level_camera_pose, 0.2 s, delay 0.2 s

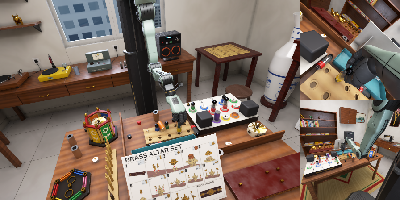R 110 681 749, 0 100 0, 34 0 -94, 22, tips 19 36 148, 31 75 150, 8 78 150, -13 48 73. Base. Camera 818, -6 56 82, 99 10 0
R527670437500600500534500406022t500500500i500500500m500500500r500500500 B500500500

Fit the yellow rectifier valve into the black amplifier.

R538652440500600500541499409006t505536485i497482494m500481491r500502495
